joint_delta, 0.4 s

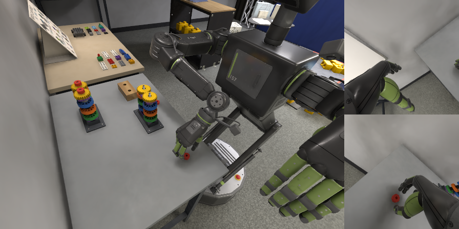R joints 96 3 -103 107 -124 86 -71, 414 84 38, 0 0 -100, 100 1 0, 42, tips 15 18 124, 24 74 125, 6 75 125, -10 40 66, -22 39 59. L joints 117 71 -74 112 90 -97 40, 417 326 309, 0 0 -100, -100 0 0, 96, tips 15 12 123, 21 -106 124, 4 -106 125, -13 -107 122, -28 -104 102. Torso joints 337. Base. Camera 669 310 565, -42 -57 -71, -84 53 7

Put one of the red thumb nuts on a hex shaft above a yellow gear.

R479490479487476488510501t500500500i500500500m500500500r500500499l500500499 L500500500500500500500500 B500500500
